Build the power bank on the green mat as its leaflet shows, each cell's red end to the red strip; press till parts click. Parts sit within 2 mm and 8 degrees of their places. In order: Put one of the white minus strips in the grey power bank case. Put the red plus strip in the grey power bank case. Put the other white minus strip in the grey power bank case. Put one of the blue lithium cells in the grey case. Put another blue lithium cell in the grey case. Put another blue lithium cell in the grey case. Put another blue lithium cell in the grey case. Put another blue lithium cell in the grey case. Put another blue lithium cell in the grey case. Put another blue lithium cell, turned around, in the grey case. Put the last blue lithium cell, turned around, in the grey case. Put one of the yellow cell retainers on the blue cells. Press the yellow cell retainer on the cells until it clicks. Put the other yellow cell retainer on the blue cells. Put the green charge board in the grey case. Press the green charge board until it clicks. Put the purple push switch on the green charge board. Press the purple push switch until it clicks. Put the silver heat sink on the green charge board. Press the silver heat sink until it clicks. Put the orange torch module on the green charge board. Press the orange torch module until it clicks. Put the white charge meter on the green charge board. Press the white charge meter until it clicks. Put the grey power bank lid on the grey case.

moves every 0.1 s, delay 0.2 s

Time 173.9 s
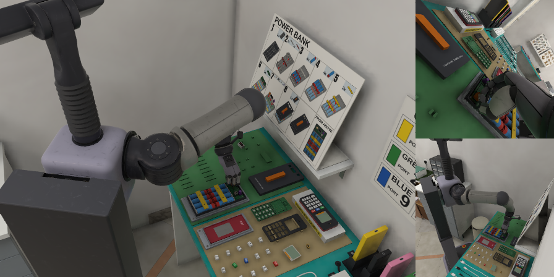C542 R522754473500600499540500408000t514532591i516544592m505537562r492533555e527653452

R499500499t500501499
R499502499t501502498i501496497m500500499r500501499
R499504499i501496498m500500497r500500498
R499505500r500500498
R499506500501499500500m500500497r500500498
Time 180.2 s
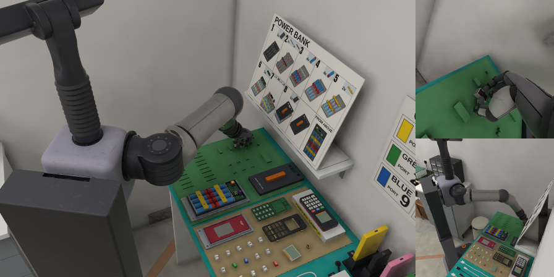C542 R534762527500600500584500554005t514525590i515550591m505537562r492534555e513661465

R499494498m500500497
R499484497t500504499m500500497r500500498
R497476486500501499500i500496499r500500498
R494474468500503499500i500495499m500500497r500500498
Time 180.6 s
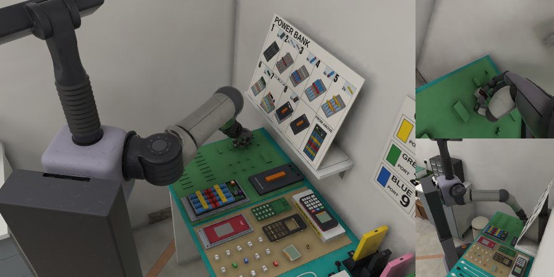C542 R534760527500600500584500554004t515527589i516550591m505537558r492534552e514659464

R491479451500504499500e523469476
R490486441501506499500t500505499i501495498m500500498r500500498
R489493437501507498500m500500498r500500498
R488497437501508498500
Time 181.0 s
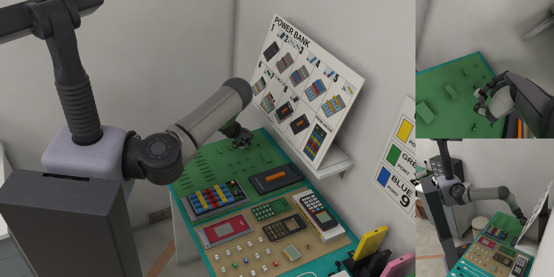C542 R532752512502600500587498550004t515527590i515549592m505537555r492534550e521648457

R488499437501508498500
R488500436501507498500t501505498m500501499r499501499e519498474
R489500438500507498500e519501473
R490500441500507498500e516504476
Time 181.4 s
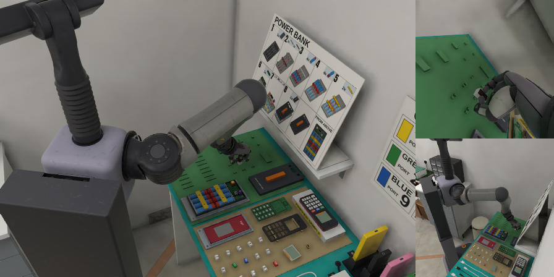C542 R528752487504600502591495541004t514527590i515549592m505537553r492535548e528645448

R491501449500506499500e511505482
R492504461i501495497r500501499e508505488
R494505474e505506493
hold
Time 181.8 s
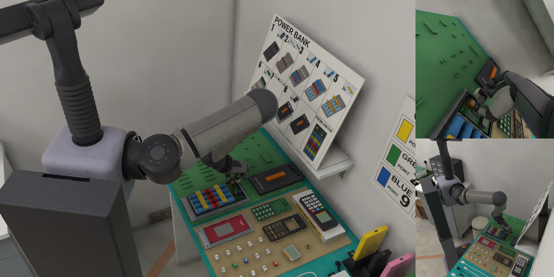C542 R525752471506600502593494535004t515527590i515549592m505538553r491535547e533646440

hold
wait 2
R499499500
hold
hold
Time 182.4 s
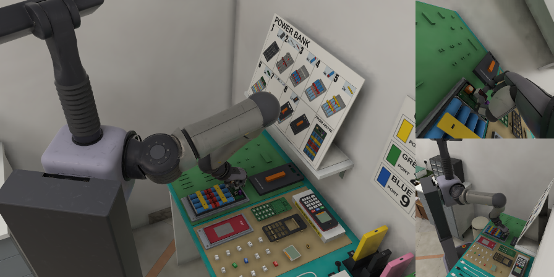C542 R525753468506600502594494535004t515527590i515549592m505538553r491536547e534647440

hold
R500503500499497502500
R500507500498495504500
R500509499
R500508500499498502500
R499505500
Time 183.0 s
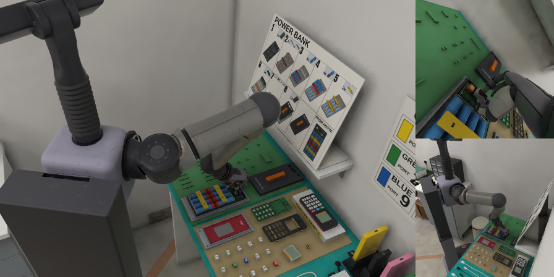C542 R525755467502600500592498539004t515527590i515549592m505538553r491536547e534647439

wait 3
Rt500502499i500497499
Rt500500501i500499500
Rt500498500i500502500
Rt500497500i500503500
Rt500497500i500503500
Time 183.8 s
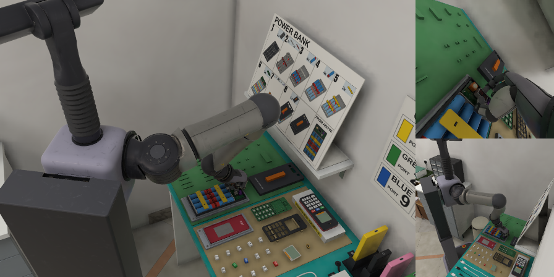C542 R525757467502600500592499539005t515526591i515550592m505538553r491536547e534648440

Rt500498500
R500498500t500501500i500503500m500499504r500499503
R499495500m500500505r500499504
R499493500t500501500m500500505r500499504
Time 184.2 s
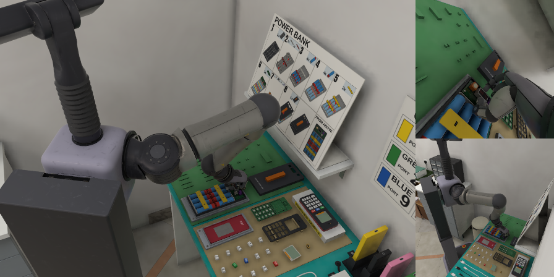C542 R525757467502600500592499539009t515523590i515553592m505538553r491536547e534648440

R499493500500499501500i499500500m500500505r500499505
R500495500500499502500m500500504r500499504
Rm500499504r500499504
Rm500500502
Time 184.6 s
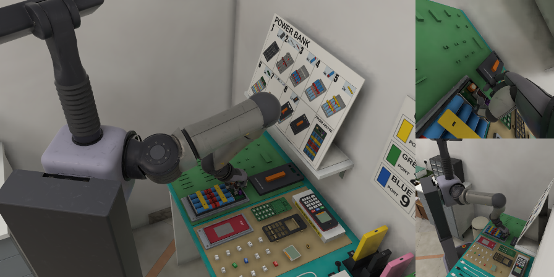C542 R525755467501600500592499540009t515524590i515554592m505537559r491534552e534646438

hold
hold
Rt500505500i501495500
hold
Ri501495500
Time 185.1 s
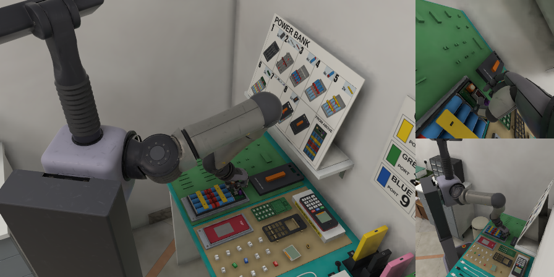C542 R525755467500600500592500540008t515525590i515554592m505537562r491534555e534646438

Ri500495500
Ri500495500
Rt500502500i501495500
Rt500503500i501495499
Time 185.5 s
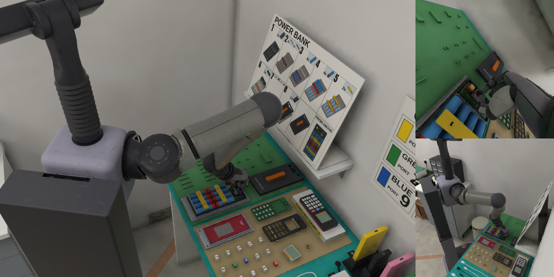C542 R525755467500600500592500540000t515529590i515547592m505537562r491534555e534646438

Rt500504500
Rt500504500
Rt500504500
Rt500504500
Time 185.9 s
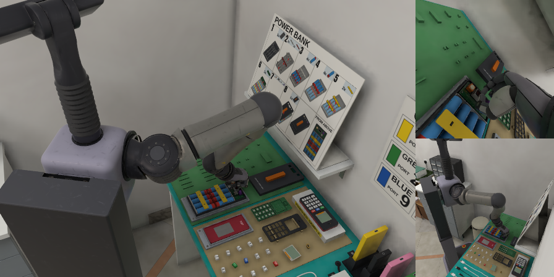C542 R525755467500600500592500540000t515532591i516543592m505537562r491534555e534646438

Rt500502498i500497498m500500499r500500499
R499501500m500500498r500500498
R499503500m500500497r500500497
R499505500t501502499m500500497
R499506500r500501498
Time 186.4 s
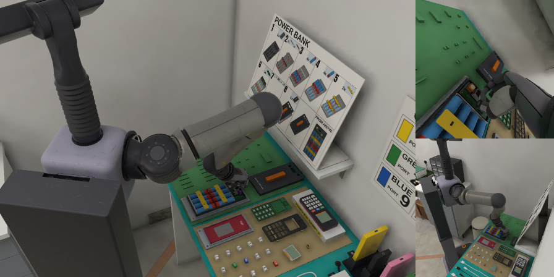C542 R525755467500600500592500540000t514533590i516542591m505537560r491534553e534646438

R499508500t501508497i501493497
R499510500t502513493i502488493m500500498r500501498
R499511500t503515491i503486491m500500497r500500498
R500513501499500500500t503515492r500500498
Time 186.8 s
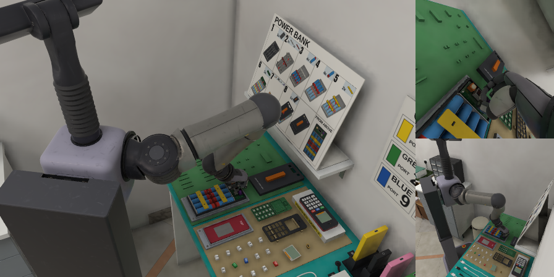C542 R525756467500600501592500540000t514534589i517542590m505537558r491535551e534647438

R500500501m500500498r500501498
Rm500500498r500501498
Rm500500498r500501498
Rr500501498
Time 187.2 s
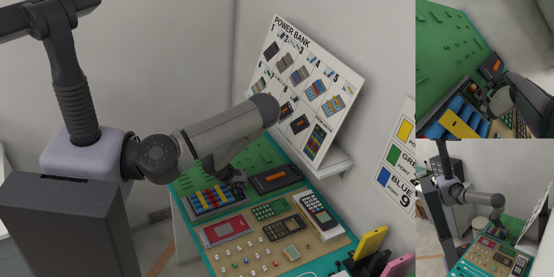C542 R525756468500600501592500540000t514534590i516541590m505537555r491535549e534647438

R499502499500500500500t503515491m500501498
hold
Rt503513492i503489491m500501500
R499501499t502505496i501498496m500500503r500499503
R499497499499500500500t501493500i499511500m500499507r501498506
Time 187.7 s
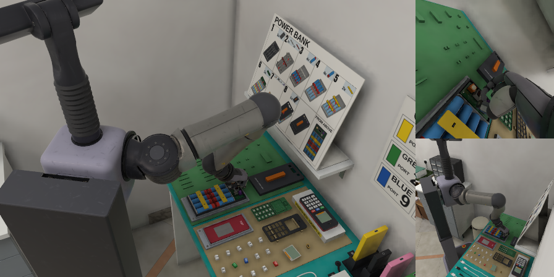C542 R525756468500600501592500540000t514534590i516541591m505538553r491536547e534647438

R500490499t501487502i498516501r500499505
R503483501t500487503m500500505r500499505
R511480505m500500504r500499504
R518482507t499497500
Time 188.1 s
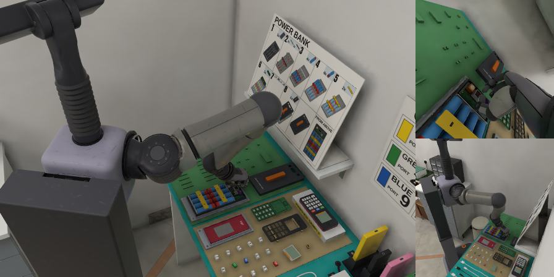C542 R526752468500600500592500540011t514523591i515556591m505537560r491534553e534644437

R521489508t500500499
R517495507t500500499
hold
R503499502
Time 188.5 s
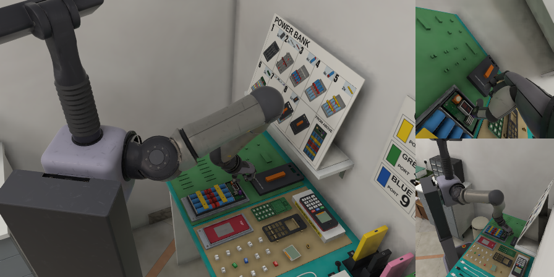C542 R533748470500600500592500540013t514522591i515557591m505537562r492534555e534639434

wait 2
R499500500
Rt500500501i499501502
Rt500495506i498506508
Rt500485513i498518513
Rt501474513i499523511
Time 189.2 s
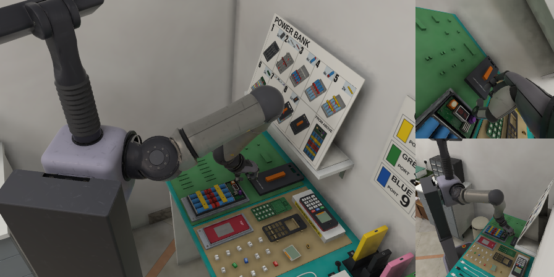C542 R533749471500600500592500540014t514521591i514558593m505537562r492534555e534639434

Rt501474507i501524504
Rt499483500i501514499
Rt498492498
hold
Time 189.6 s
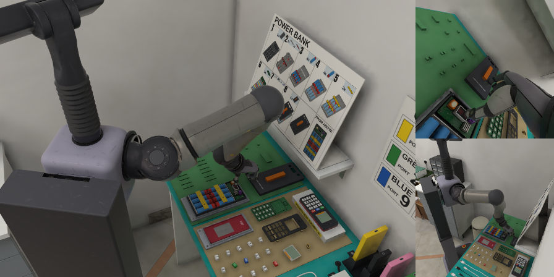C542 R533749471500600500592500540054t515495605i513586605m505537562r492534555e534639434

Ri500501500
hold
hold
hold
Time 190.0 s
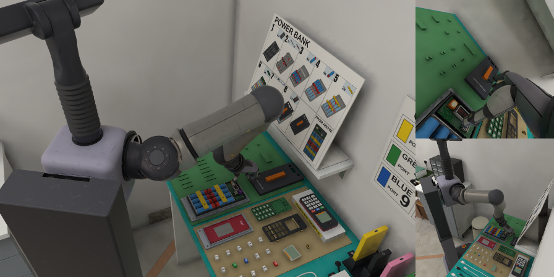C542 R533749471500600500592500540061t513490603i513590604m505537562r492534555e534639434

R507499503
R516499507
R529500512e501499497
R537501515e501500498
R539504516e501504501
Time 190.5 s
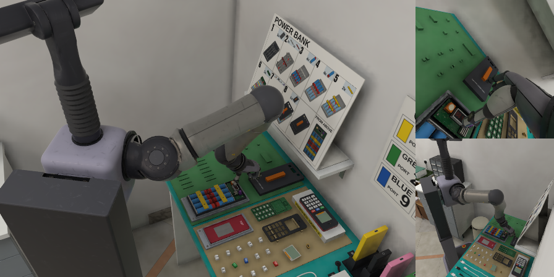C542 R538749473500600500592500540060t513490603i513589604m505537562r492534555e534638434

R536507514e501508504
R528509512e501510505
R520509508
R510506505
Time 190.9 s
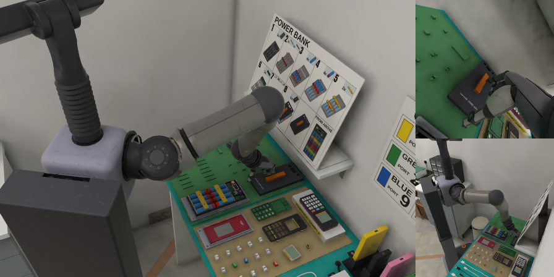C542 R550751478500600500592500540060t513490603i513589604m505537562r492534555e534640435

R504502502
hold
hold
hold
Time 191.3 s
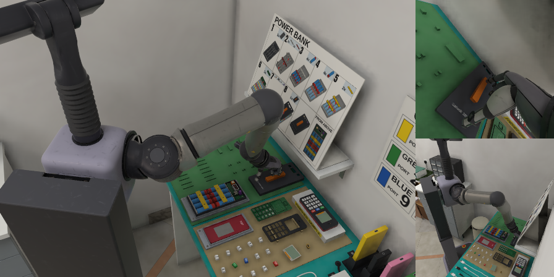C542 R555753480500600500592500540060t513490603i513589604m505537562r492534555e534642436

R506491503
R513486506
R517493508500499500500
R515505507
R510509504
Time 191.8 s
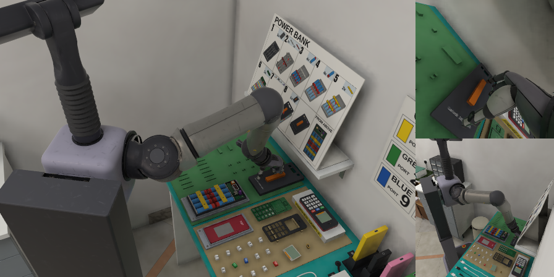C542 R558750481500600500592500540060t513490603i513589604m505537562r492534555e534640436

R505505502
hold
hold
hold
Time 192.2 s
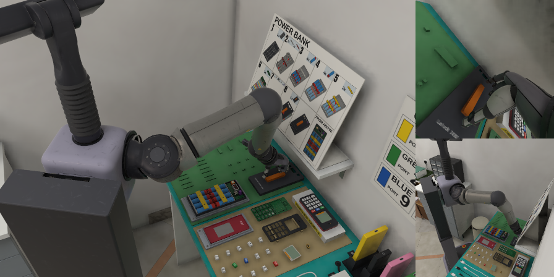C542 R561753482500600500591500541060t513490603i513589604m505537562r492534555e534643437

R499504500
R499508500
R499510500500501499500
R499508500
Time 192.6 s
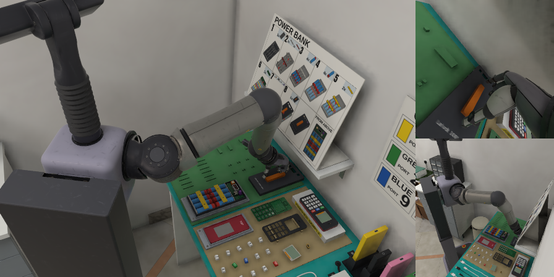C542 R561753482500600500591500541060t513490603i513589604m505537562r492534555e534644438

R499505499
R499502500
hold
hold
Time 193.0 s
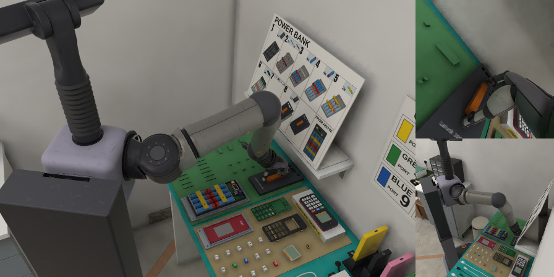C542 R561756482501600500592500540060t513490603i513589604m505537562r492534555e534646439

hold
Rt500509501i500496501
hold
Rt500508501
Rt500501500i500493500
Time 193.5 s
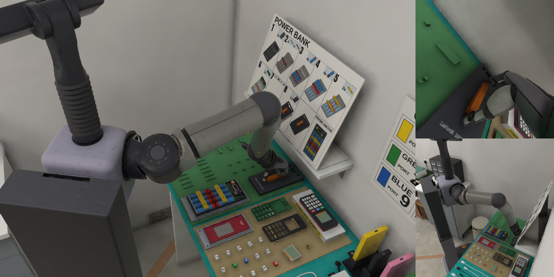C542 R561756482501600500592500540053t513496604i513586605m505537562r492534555e534646439

Rt500501500i500496501
Rt500509501i500491502m500500499r500500499
Rt500518501i500487502m500500497r500500497
Rt500522501i500482502
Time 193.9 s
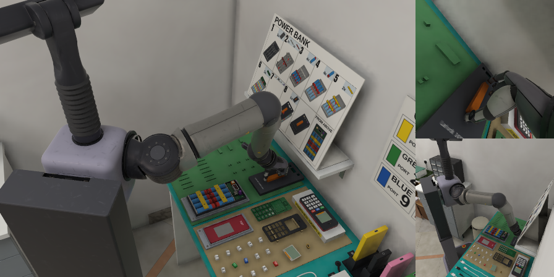C542 R561756483501600500592500540049t513498604i513583605m505537562r492534555e534646439

Rm500500497
Rt501520500i501481502m500500497r500500498
R499493500r500500498
R499483500m500500497r500500498
R492474497
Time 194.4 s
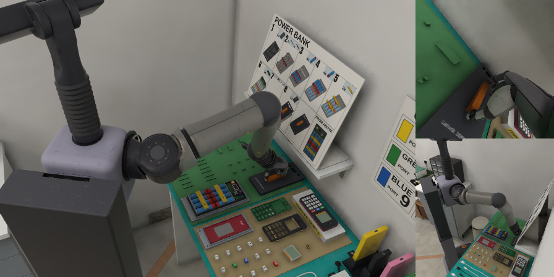C542 R561756482500600500592500540048t513500605i513583605m505537558r492534552e534646438

R479469491m500500498r500500498e499473484
R463474484m500500498
R450485478
R442495475m500501498r500501498
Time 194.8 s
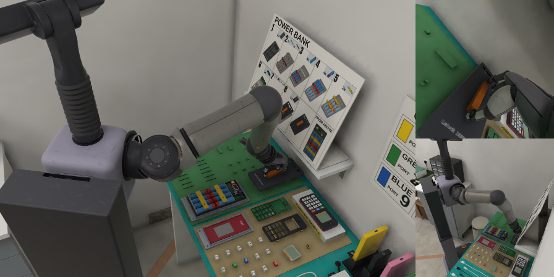C542 R555747480501600500592499540047t513500605i513583605m506537555r492534549e534637434

R439499474
R438500475500500501500e503506500
R438500474e503512503
R439500474r500501499
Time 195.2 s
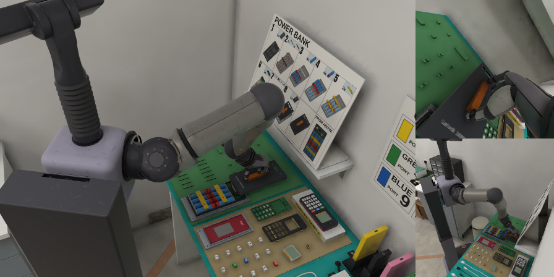C542 R537745472501600500592499540048t513500605i513583605m506538553r492535548e534636432

R440500474
R447502478
R458506483
R473507489
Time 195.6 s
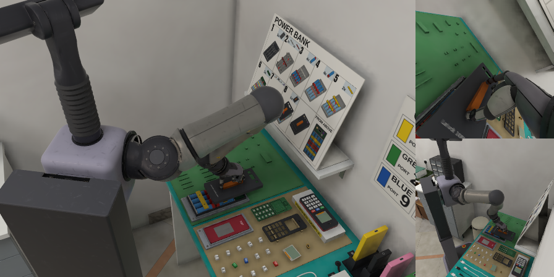C542 R515746463500600500592500540048t513500605i513583605m506538553r492535547e533642438

R486505495
hold
hold
R499499500
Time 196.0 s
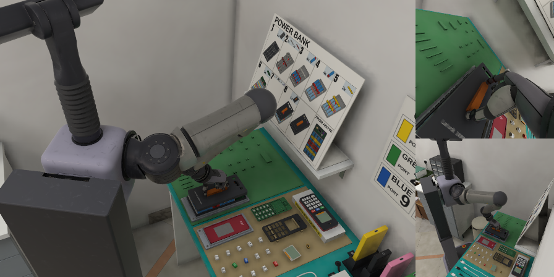C542 R506748459500600500592500540048t513500605i513583605m506538553r492536547e532647443

hold
R499500500
R498501499500500499500
R498503499500500498500
R498505499
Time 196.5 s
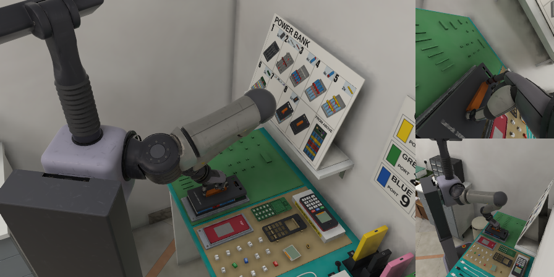C542 R506748459500600500592500540048t513500605i513583605m506538553r492536547e532647444

R499506500
R499506500
R499506500
R499506500
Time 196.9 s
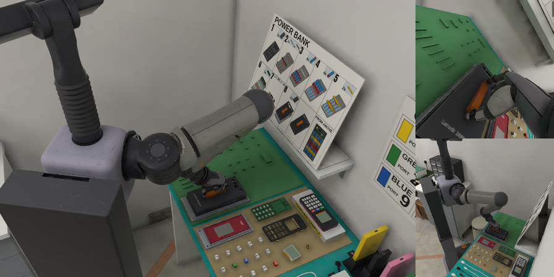C542 R506750459502600500592499540048t513500605i513583605m506538553r492536547e531650446

R499506500
R499508500
R500510500
R500512499
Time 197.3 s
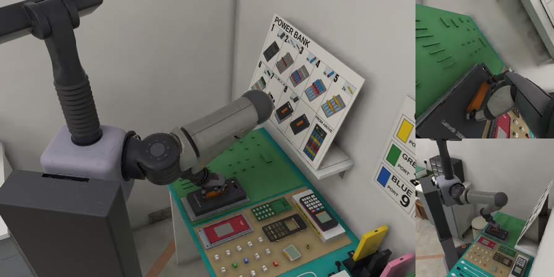C542 R506751459501600500592499540048t512500604i513583605m506538553r492536547e530650446

R499500501500500500500
R500499500500500499500
R500500500500500498500
R499500500
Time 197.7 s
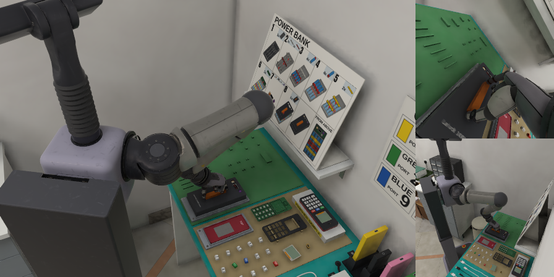C542 R506751459500600500592500540048t512500604i513583605m506538553r492536547e531650445

hold
hold
R499500499t501516501i501483502r500501500
R499498499500500499500t500507500i500493501
R499493499t500499500i500501500r500499500
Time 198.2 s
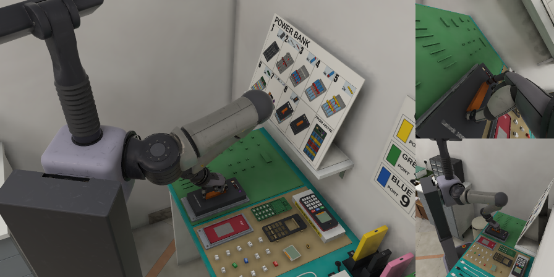C542 R506751459501600500592499540048t512500604i513583605m506538553r492536547e530650446

R499486500t500498500i500502500r500499500
R499479500t500497500i500503499
R499483500t500495500i500504499m500500501r500500501
R500491500t500492499i500503499m500499504r500499504
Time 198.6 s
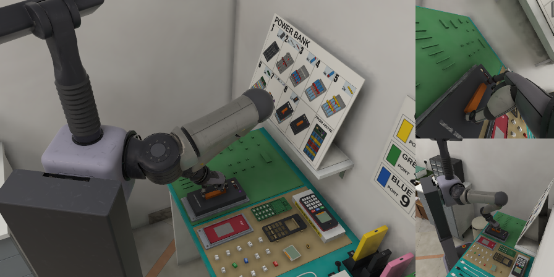C542 R506747459502600500592498540052t512497604i513586605m506538553r492535547e531647444

Rm500500505r500499506
Rm500500505r500499506
Rm500500505r500499505
Rr500500503
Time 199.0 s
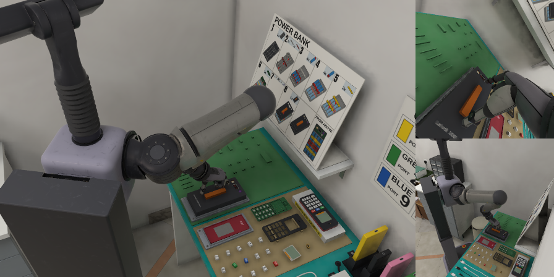C542 R506745459502600500592499540061t512490603i513588604m506538558r492534552e531645443

R498499501m500499503
R497495507
R495490516
R492483528
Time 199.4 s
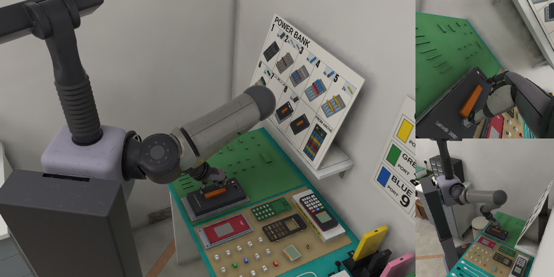C542 R506744460502600500592498540061t512489603i513589604m506537562r492534555e531645443

R489478536
R488475541e490481507
R488475541e489484507
R490478535
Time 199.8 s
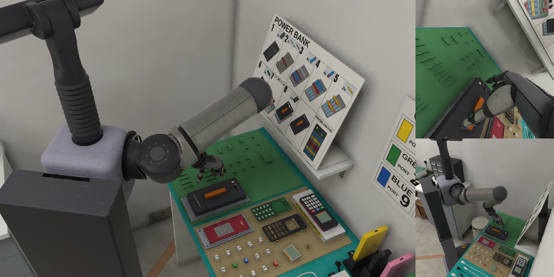C542 R502736473502600500592498540061t512489603i513589604m506536562r492534555e528639446

R492484526
R495490516
hold
hold
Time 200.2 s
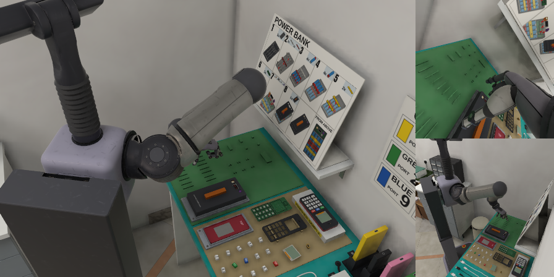C542 R500731482502600500592498540061t512489603i513589604m506536562r492534555e524635448

hold
hold
hold
hold
